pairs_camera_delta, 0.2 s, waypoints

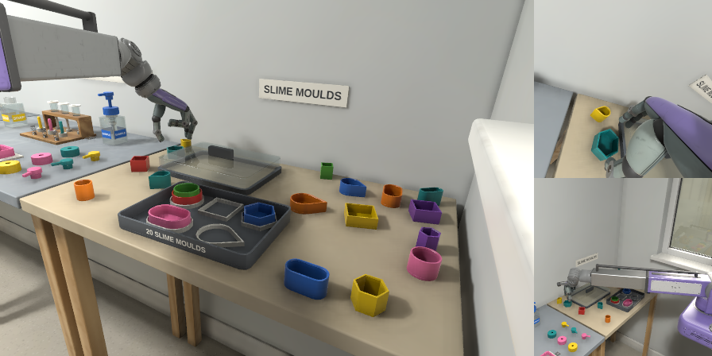R -254 -118 889, -3 93 37, 85 -17 50, 60, tips 15 10 122, 24 85 123, 6 85 123, -9 32 78, -18 32 70. Base. Camera 293, 3 -93 -37

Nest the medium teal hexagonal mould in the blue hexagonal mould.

position x=-2 y=+8 z=+7 rotation rx=+0.3 ry=-0.1 rz=+0.1 grip=+1 thumb thumb_x=+0 thumb_y=-1 thumb_z=+0 index index_x=+0 index_y=+0 index_z=+0 middle middle_x=+0 middle_y=+0 middle_z=+0 ring ring_x=+0 ring_y=-1 ring_z=-1 little little_x=+0 little_y=+0 little_z=+0 | base forward=+0 left=+0 turn_left=+0.0
